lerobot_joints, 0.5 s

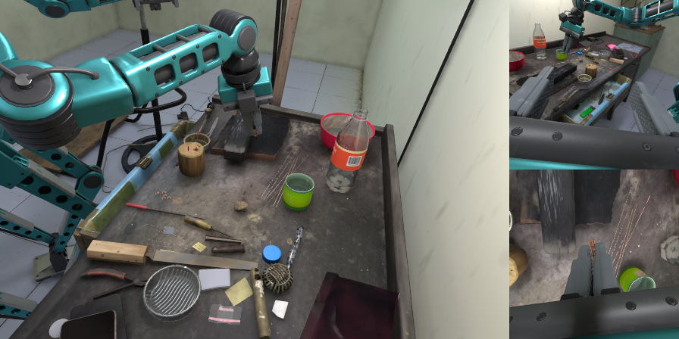R joints 42 52 -34 84 -119 83 -51, 540 -382 113, 30 8 -95, 88 -42 24, 7. L joints 41 30 -25 74 125 -87 99, 491 113 247, -15 -99 -7, -99 16 -7, 94. Torso joints 134. Camera 241 -877 466, 41 66 -63, 87 -48 7
{"right_j1.pos": 41.8, "right_j2.pos": 52.0, "right_j3.pos": -33.7, "right_j4.pos": 84.2, "right_j5.pos": -119.4, "right_j6.pos": 82.5, "right_j7.pos": -50.5, "right_grip.pos": 7, "left_j1.pos": 40.6, "left_j2.pos": 29.9, "left_j3.pos": -25.2, "left_j4.pos": 73.7, "left_j5.pos": 124.8, "left_j6.pos": -87.1, "left_j7.pos": 99.3, "left_grip.pos": 100, "t1.pos": 134.3}

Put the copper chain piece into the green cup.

{"right_j1.pos": 52.9, "right_j2.pos": 49.8, "right_j3.pos": -39.6, "right_j4.pos": 62.6, "right_j5.pos": -126.7, "right_j6.pos": 83.2, "right_j7.pos": -65.1, "right_grip.pos": 0, "left_j1.pos": 40.6, "left_j2.pos": 29.9, "left_j3.pos": -25.2, "left_j4.pos": 73.7, "left_j5.pos": 124.8, "left_j6.pos": -87.1, "left_j7.pos": 99.3, "left_grip.pos": 100, "t1.pos": 134.3}
